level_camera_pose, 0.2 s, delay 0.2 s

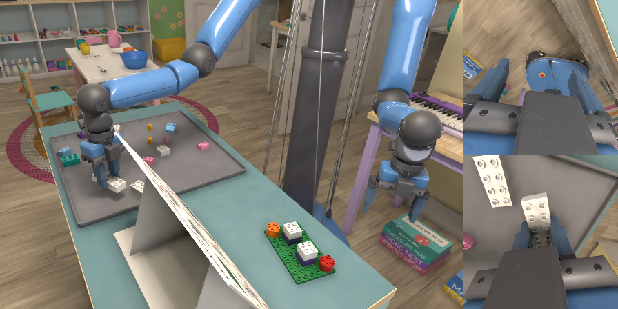R -304 540 720, 0 100 0, -54 0 -84, 30. L 403 529 616, 0 100 0, -96 0 29, 94. Base. Camera 1394, 2 53 85, 100 -4 0
R424635430500600500446500416030 L601632404500600500404500529094 B500500500

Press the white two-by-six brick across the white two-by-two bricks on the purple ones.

R446631436501600500439500421000
